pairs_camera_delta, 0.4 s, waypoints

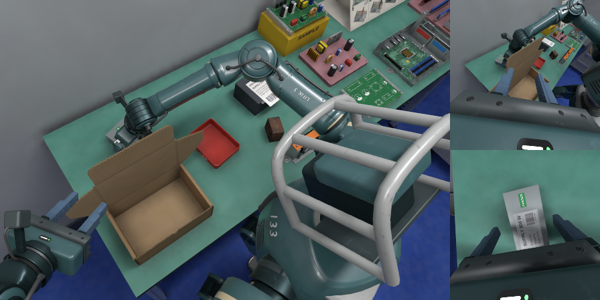R -275 -40 1009, -36 22 91, 58 -71 40, 110. L -249 99 613, 24 -50 83, 94 33 -8, 46. Base. Camera 970, 9 -46 -89

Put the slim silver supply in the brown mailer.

R: position x=-7 y=+16 z=+48 rotation rx=+0.0 ry=+0.1 rz=-0.3 grip=-40 | L: position x=+0 y=+0 z=+0 | base forward=+0 left=+0 turn_left=+0.0
